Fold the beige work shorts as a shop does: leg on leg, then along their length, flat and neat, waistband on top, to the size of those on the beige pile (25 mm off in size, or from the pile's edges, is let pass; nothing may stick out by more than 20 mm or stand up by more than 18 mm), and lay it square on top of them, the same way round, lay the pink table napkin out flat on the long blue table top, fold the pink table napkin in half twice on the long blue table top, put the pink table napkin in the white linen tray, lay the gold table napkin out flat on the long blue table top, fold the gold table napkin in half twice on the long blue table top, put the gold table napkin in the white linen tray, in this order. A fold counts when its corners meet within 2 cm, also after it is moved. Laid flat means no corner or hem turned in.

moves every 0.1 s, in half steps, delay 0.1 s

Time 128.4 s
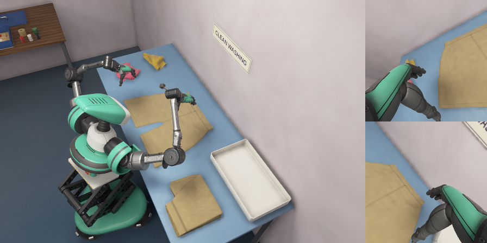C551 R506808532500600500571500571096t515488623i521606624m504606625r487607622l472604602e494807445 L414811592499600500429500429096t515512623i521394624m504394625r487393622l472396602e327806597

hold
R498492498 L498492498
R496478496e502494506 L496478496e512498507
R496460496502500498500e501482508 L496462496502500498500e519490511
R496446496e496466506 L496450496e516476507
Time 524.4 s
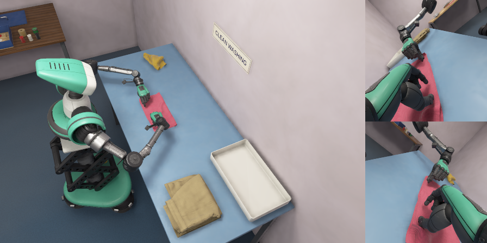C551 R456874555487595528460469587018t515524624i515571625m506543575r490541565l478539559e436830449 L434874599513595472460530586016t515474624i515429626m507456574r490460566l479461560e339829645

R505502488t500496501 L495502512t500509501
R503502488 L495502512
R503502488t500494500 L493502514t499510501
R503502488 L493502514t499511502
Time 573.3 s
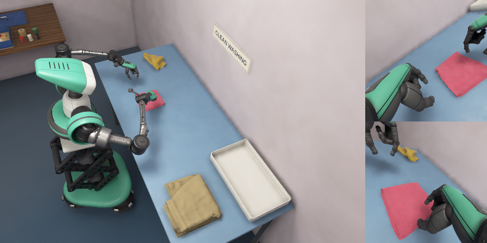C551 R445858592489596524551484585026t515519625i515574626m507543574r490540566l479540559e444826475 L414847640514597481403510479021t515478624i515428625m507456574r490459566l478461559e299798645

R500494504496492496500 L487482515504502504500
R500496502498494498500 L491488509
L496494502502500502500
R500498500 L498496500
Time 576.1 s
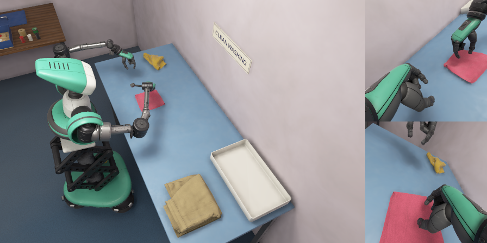C551 R442860614493599508503492600023t515521625i515573626m507543574r490540566l479540559e442820502 L408838658512598483401511495021t515478624i515428625m507456574r490459566l478461559e297797644

R492508531496474494500 L495494518500508498500
R492506529496474494500 L495494518500508498500
R494506524496474494500t500501500i500499500 L497496514500508500500
R493506520496474494500e481482541 L497496510500508500500
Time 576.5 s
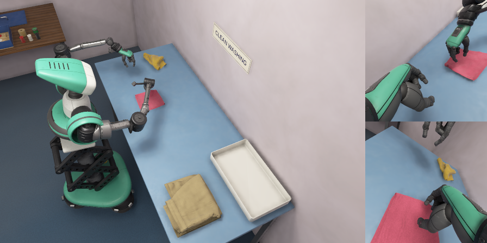C551 R440862620496600503484496599022t515521625i515572626m507543574r490540566l479540559e437819512 L407837662513598482401513500021t515478624i515428625m507456574r490459566l478461559e299797645

R493508518496476494500e482474537 L499496508500508498500
R493512518498482496500e480478537 L498498504500506498500
R491518521498488496500e476486536
R489522521500494498500e478494531 L500500500500502500500
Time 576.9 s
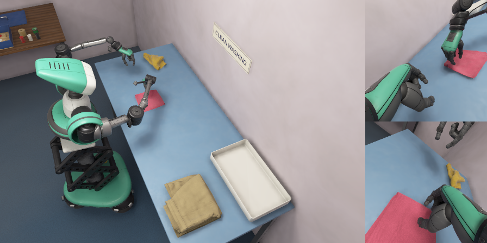C551 R439864624499600500467500594021t515522625i515571626m507543574r490540566l479540559e433815521 L407836664513597481401514506021t515478624i515428625m507456574r490459566l478461559e300798646

R489524521 L500500500
R495520514
R498518506500500500500
hold
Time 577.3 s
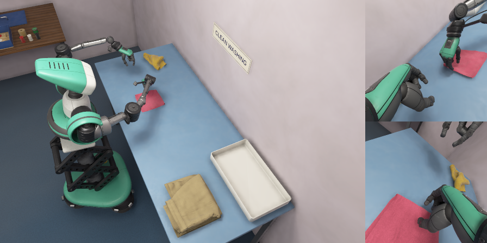C551 R437869628500600500465500594021t515522625i515571626m507543574r490540566l479540559e429814526 L407837664512597481401514507021t515478624i515428625m507456574r490459566l478461559e300798646

hold
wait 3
R498500500
R498502502500498500500
R496504504
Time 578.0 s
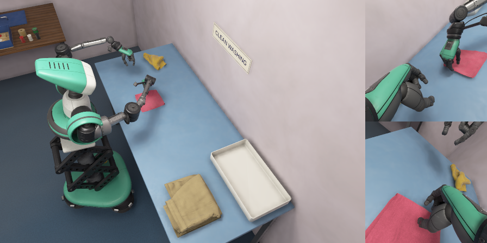C551 R437870628500600500465500594021t515522625i515571626m507543574r490540566l479540559e428815527 L407837664512597481401514507021t515478624i515428625m507456574r490459566l478461559e300798646

R496506506500496500500
R496508504500496500500
R496508504500496500500
R498510502
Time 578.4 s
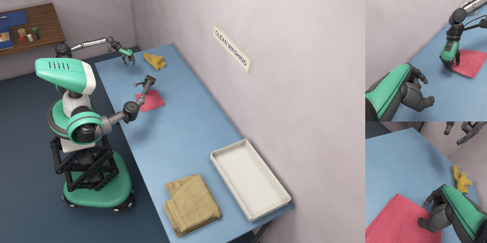C551 R437872629500600499462501593021t515522625i515571626m507543574r490540566l479540559e426815529 L407837664512597481401514507021t515478624i515428625m507456574r490459566l478461559e300798646

R500510500
R502510500
R500508500
R500506500
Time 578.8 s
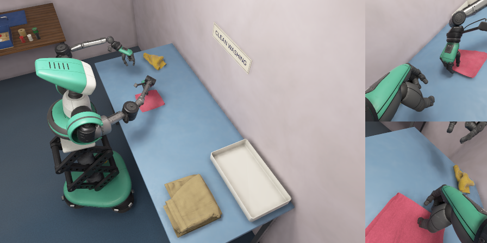C551 R437874630500600499461500592021t515522625i515571626m507543574r490540566l479540559e424816530 L407837664512597481401514507021t515478624i515428625m507456574r490459566l478461559e300798646

R500504500
R500502500
hold
R498500498
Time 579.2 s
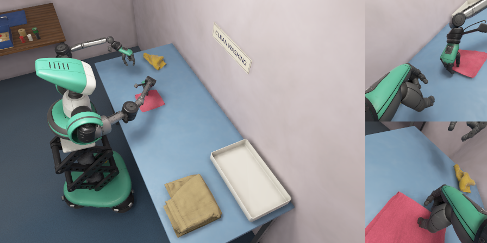C551 R437875630500600499461500592021t515522625i515571626m507543574r490540566l479540559e424817530 L407837664512597481401514507021t515478624i515428625m507456574r490459566l478461559e300798646

hold
hold
hold
R502502500
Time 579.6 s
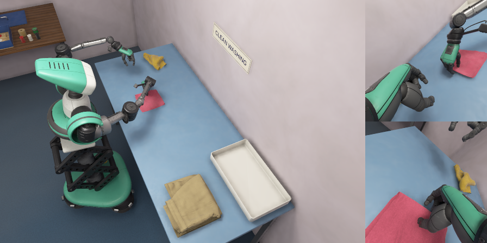C551 R436875630500600499461500592021t515522625i515571626m507543574r490540566l479540559e424817530 L407837664512597481401514507021t515478624i515428625m507456574r490459566l478461559e300798646

R502504500
R500506500
R498506500
hold
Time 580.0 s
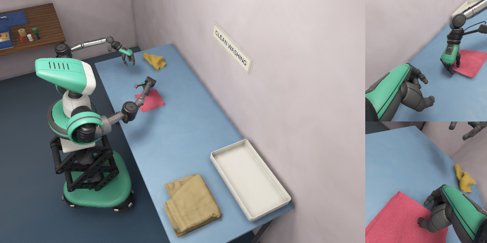C551 R437876630500600499461500592021t515522625i515571626m507543574r490540566l479540559e424817530 L407836664512597481401514507021t515478624i515428625m507456574r490459566l478461559e300798646

R500506500
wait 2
Rt501501500
hold
R500506500502500500500
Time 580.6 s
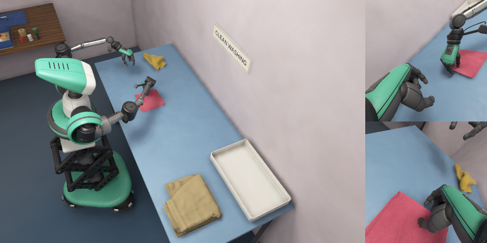C551 R436876630500600499461501592021t514522625i515571626m507543574r490540566l479540559e423817530 L407836664512597481401514507021t515478624i515428625m507456574r490459566l478461559e300798646

hold
hold
Ri500499500
R500506498t501506499i500494499m500500499r500500499l500500499
Rt501503500i500497500m499500500r501500500l500499500
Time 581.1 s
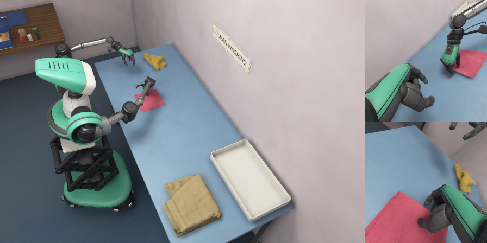C551 R436876630501600500461500592021t515522625i515571626m507543574r490540566l479540559e424817530 L407836664512597481401514507021t515478624i515428625m507456574r490459566l478461559e300798646

R502506498t501504499i500496499r500500499
R502504498t501509498i501493498m500500498r500500498l500500499
R502506498t501500500i499500500m500500501r499500500l500501500
R502504498t500505499i500496499m501500500
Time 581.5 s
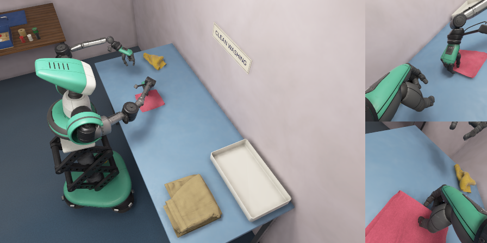C551 R437876629501600500461501592014t515525624i516566625m506543573r490540565l479539559e424817529 L407836664512597481401514507021t515478624i515428625m507456574r490459566l478461559e300798646

R502504496t501514497i502487497m500500498r500500498l501500498
Rt502525492i504475491l501500497
R500504498t503528489i504474488m500500497r500500497
R500504498t502519493i503482492m500500497r500500497l501500498
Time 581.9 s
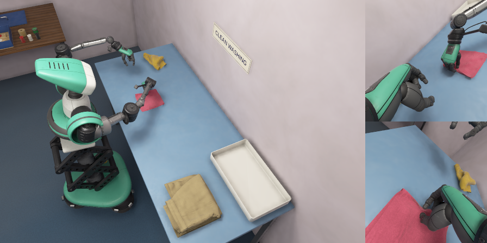C551 R437877629500600500461500592000t516538621i517554622m506543571r490540563l479539557e425818529 L407836664512597481401514507021t515478624i515428625m507456574r490459566l478461559e300798646

R502504496t501515495i502485494m500500497l500500498
R502504496t501514495i501486494m500500497r500500497l500500498
R504506496t501513495i502486494m500500497r500501497l500500498
R504506496t501511497i502488496m500500497l500501498
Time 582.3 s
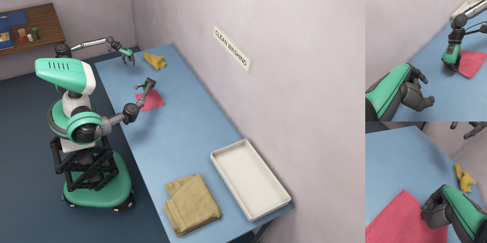C551 R437877628500600500461500592000t516539621i517554623m506543568r490540560l479540555e426818528 L407836664512597481401514507021t515478624i515428625m507456574r490459566l478461559e300798646

Rt501509498i502489497m500500497r500501497l500501498
R504506496t501511497i502488496l500501498
R504508494i502487495m500501498r500501498
R504508494l500501499
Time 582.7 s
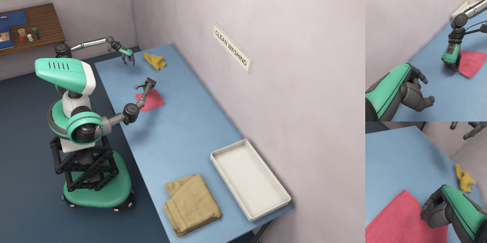C551 R437876628500600500461500592000t516539622i517554624m507543564r490541557l478541552e426818527 L407836664512597481401514507021t515478624i515428625m507456574r490459566l478461559e300798646

Rm500501499r500502499
R504506496t502514495i503485494
R504506494t502519492i504480491
Rt503524489i505476488
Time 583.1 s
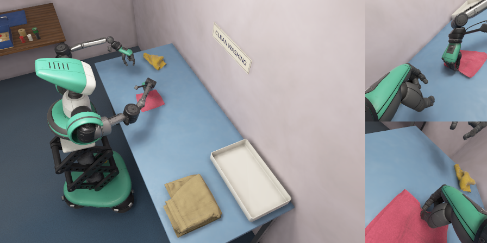C551 R437876628500600500461500592000t516539623i517554624m507545563r490543556l478542551e427818527 L407836664512597481401514507021t515478624i515428625m507456574r490459566l478461559e300798646

R504508494t503527487i505472485
Rt504528486i506472484
R504506496t504529486i506471484
Rt504529485
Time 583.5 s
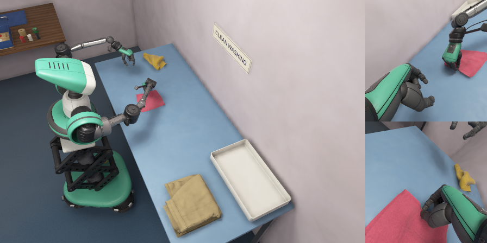C551 R438876627500600500461500592000t516539623i517553624m507545563r490543556l478542551e427819526 L407836664512597481401514507021t515478624i515428625m507456574r490459566l478461559e300798646

hold
Rt504530485i506470483
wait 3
R502500498
R504500496
R504496496
R502490496t504531484i506470482
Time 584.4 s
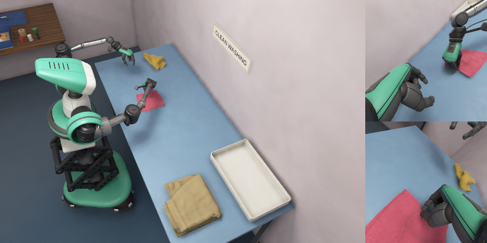C551 R438876626500600500461500592000t516539623i517553624m507545563r490543556l478542551e428819526 L407837664512597481401514507021t515478624i515428625m507456574r490459566l478461559e300798646

R502484496e510484495
R502480494e514480495
R504480494
R502482494
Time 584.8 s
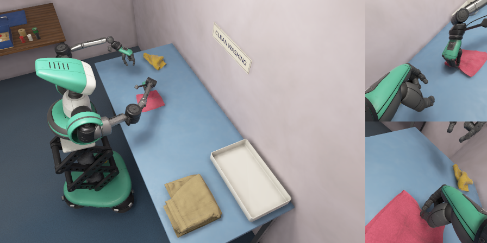C551 R438873625500600500461500592000t516539623i517553624m507545563r490543556l478542551e430816524 L407836664512597481401514507021t515478624i515428625m507456574r490459566l478461559e300798646

R502480496
R502480496
R504482496498500500500
R502484496
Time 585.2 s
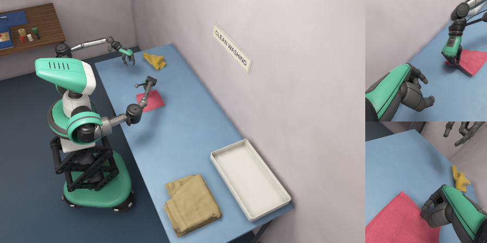C551 R439869625500600500461500592000t516539623i517553624m507545563r490543556l478542551e432814523 L407837664512597481401514507021t515478624i515428625m507456574r490459566l478461559e300798646

R500488498
R502492498
hold
hold
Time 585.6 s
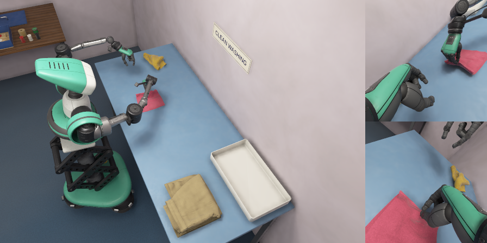C551 R439867624500600499461501592000t516539623i517553624m507545563r490543556l478542551e432813522 L407837664512597481401514507021t515478624i515428625m507456574r490459566l478461559e300798646

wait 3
R500494496
R501490492
R505484490
R507480486
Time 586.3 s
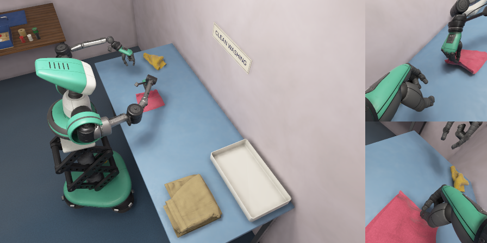C551 R440866623500600499461501592000t516539623i517553624m507545563r490543556l478542551e433813521 L407837664512597481401514507021t515478624i515428625m507456574r490459566l478461559e300798646

R507474484
R507470482
R509470479
R511470479500500502500
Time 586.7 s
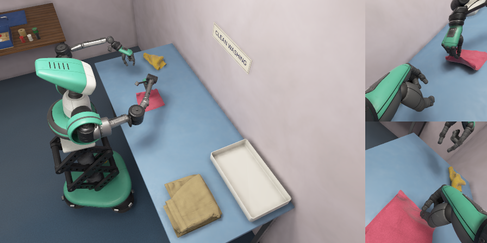C551 R441860620500600500461501592000t516539623i517553624m507545563r490543556l478542551e436811518 L407837664512597481401514507021t515478624i515428625m507456574r490459566l478461559e300798646

R509470479e515484479
R509470479e515482479
R509470479e513484479
R509470479500500500500
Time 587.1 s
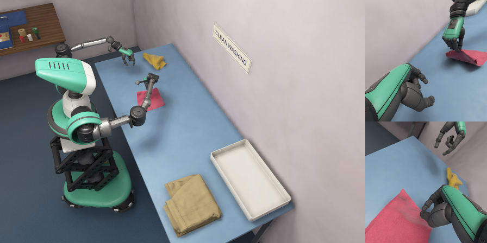C551 R443855616500600500461500592000t516539623i517553624m507545563r490543556l478542551e439808513 L407837664512597481401514507021t515478624i515428625m507456574r490459566l478461559e300798646

R509468481
R509470481
R509472479
R509472479
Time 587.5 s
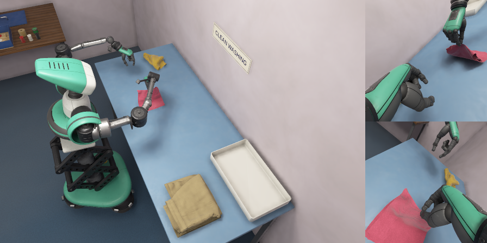C551 R445848611500600500461500592000t516539623i517553624m507545563r490543556l478542551e441805509 L407837664512597481401514507021t515478624i515428625m507456574r490459566l478461559e300798646

R509470479
R509468479
R509470479
R511472479
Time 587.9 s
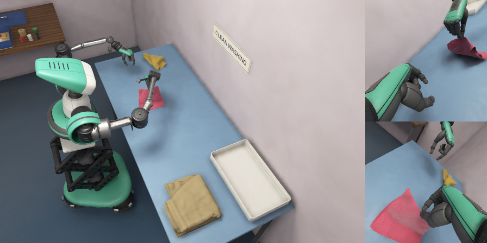C551 R447841607500600500461500592000t516539623i517553624m507545563r490543556l478542551e443803505 L407837664512597481401514507021t515478624i515428625m507456574r490459566l478461559e300798646

R509470481
R511470481
R509470479e507482484
R509472479e505482482
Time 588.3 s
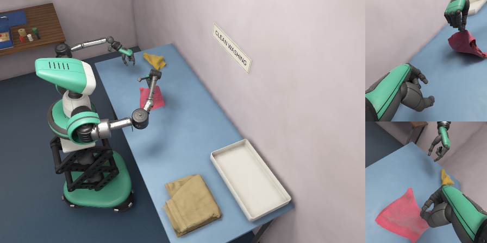C551 R449835603500600500461500592000t516539623i517553624m507545563r490543556l478542551e445801502 L407837664512597481401514507021t515478624i515428625m507456574r490459566l478461559e300798646

R509474481
R507476486
R505484488
R503486492
